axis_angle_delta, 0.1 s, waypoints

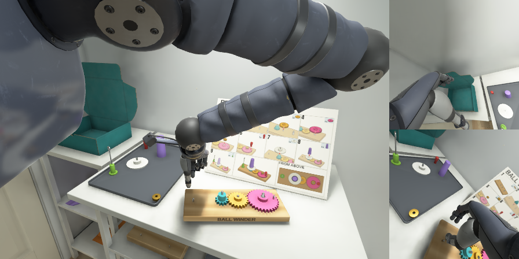R 348 -272 94, 0 0 -100, 100 -7 0, 33, tips 15 23 124, 23 70 125, 6 70 125, -10 40 66, -21 39 60. L 609 32 550, 0 0 -100, -100 0 0, 96, tips 15 12 123, 21 -106 124, 4 -106 125, -13 -107 122, -28 -104 102. Camera -181 -282 476, 92 -1 -39, -1 -100 0

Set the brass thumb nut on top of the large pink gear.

right position: 1.0 8.6 -1.8; rotation: 0.13 -0.02 -0.99 1.6; gripper: 3.3; thumb: 0.0 0.0 0.0; index: 0.0 0.0 0.0; middle: 0.1 0.0 0.0; ring: 0.0 0.0 0.0; little: 0.0 0.0 0.0
left position: 0.0 -0.1 -0.1
